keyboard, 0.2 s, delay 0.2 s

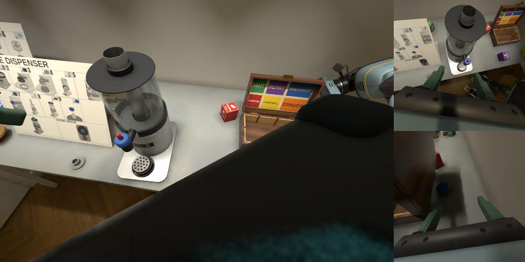R 451 483 495, -83 55 9, 11 0 99, 83. L -279 159 149, 30 83 47, 84 0 -54, 68. Base. Camera 544, 0 83 55, 100 0 0

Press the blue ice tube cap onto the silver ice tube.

L> f1
